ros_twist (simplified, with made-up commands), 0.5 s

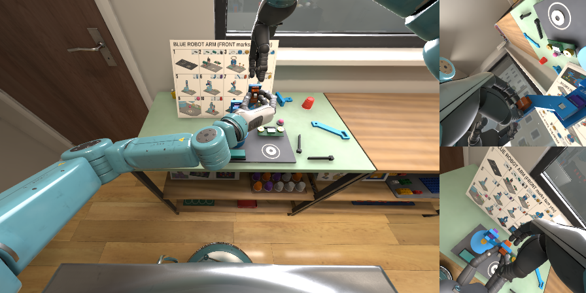R 545 -96 1085, -38 -3 -93, 93 -2 -38, 57, tips 15 11 125, 24 83 125, 7 83 125. L 533 -98 1026, 100 -5 -1, 5 100 -4, 16, tips 15 -30 125, 23 -61 126, 5 -61 125. Base. Camera 174 0 1275, 59 0 -80, 1 -100 0

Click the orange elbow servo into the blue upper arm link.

right_twist: {linear: {x: 0.035, y: -0.078, z: -0.009}, angular: {x: -0.02, y: -0.06, z: -0.05}}
right_gripper: {position: 0.057}
right_thumb: {thumb_x: 0.000, thumb_y: 0.000, thumb_z: 0.000}
right_index: {index_x: 0.000, index_y: 0.000, index_z: 0.000}
right_middle: {middle_x: 0.000, middle_y: 0.000, middle_z: 0.000}
left_twist: {linear: {x: -0.049, y: 0.002, z: -0.001}, angular: {x: 0.00, y: 0.00, z: 0.00}}
left_gripper: {position: 0.032}
left_thumb: {thumb_x: 0.000, thumb_y: 0.017, thumb_z: 0.000}
left_index: {index_x: 0.000, index_y: -0.019, index_z: 0.000}
left_middle: {middle_x: 0.003, middle_y: -0.019, middle_z: 0.001}
cmd_vel: {linear: {x: 0.000, y: 0.000}, angular: {z: 0.000}}
